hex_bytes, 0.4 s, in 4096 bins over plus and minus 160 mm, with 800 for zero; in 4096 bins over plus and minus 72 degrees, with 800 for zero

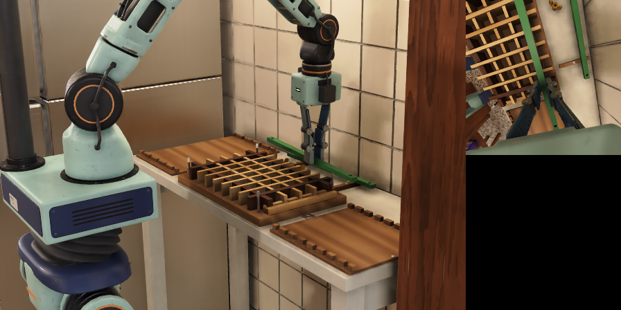R 169 486 1590, -2 100 4, 87 0 50, 14. Base. Camera 590, -1 29 96, 100 3 0

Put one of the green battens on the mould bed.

9E341A8277FE7E67DBFFF800800800
